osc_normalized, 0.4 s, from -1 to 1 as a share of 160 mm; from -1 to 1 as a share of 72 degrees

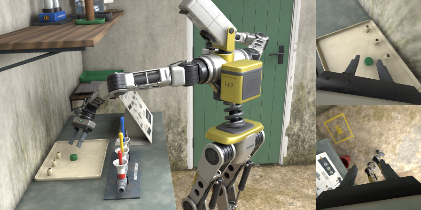R 327 -261 1088, 0 0 -100, -72 -69 0, 66. L 425 590 864, -14 63 -77, 98 17 -4, 50. Base. Camera -946 1242 1529, 72 -62 -32, -66 -75 -3

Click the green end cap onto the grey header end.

[0.000, 0.000, 0.000, 0.000, 0.000, 0.000, -0.20, 0.027, 0.086, -0.056, 0.054, -0.008, -0.046, 0.10, 0.000, 0.000, 0.000]
